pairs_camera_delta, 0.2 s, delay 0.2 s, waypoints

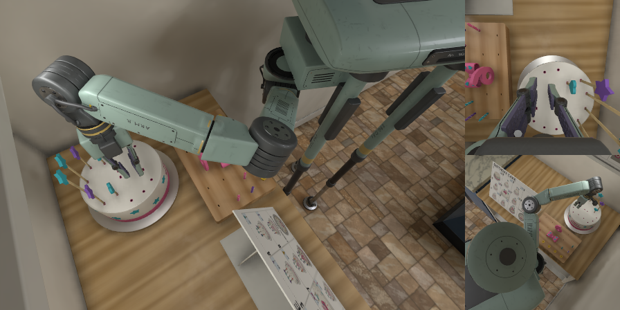R -252 34 579, 8 61 79, -85 45 -27, 20. Base. Camera 1591, 1 -47 -88

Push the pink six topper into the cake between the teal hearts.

position x=+86 y=-34 z=+38 rotation rx=+6.9 ry=-3.0 rz=+1.8 grip=+8 | base forward=+0 left=+0 turn_left=+0.0
